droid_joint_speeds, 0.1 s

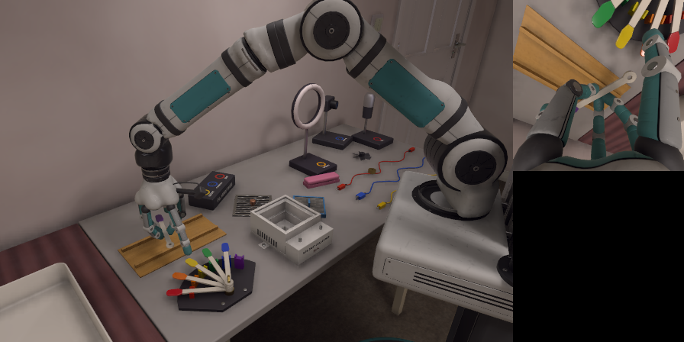R joints -21 44 83 0 53 -32, 643 224 79, 1 0 -100, 60 80 0, 8, tips 0 -12 146, 93 -30 143, 7 10 145, -6 10 146, -91 -30 144. Torso joints 608. Base. Camera 119 756 611, 41 -79 -46, -89 -46 0

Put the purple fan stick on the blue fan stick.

[-0.07, -0.38, 0.65, 0.04, -0.26, 0.74, 1.00, 0.000, 0.000, 0.000, 0.000, 0.000, 0.000, 0.000, 0.000, 0.000, 0.000, 0.000, 0.000, 0.000, 0.000, 0.000, 0.000, 0.000, 0.000, 0.00]
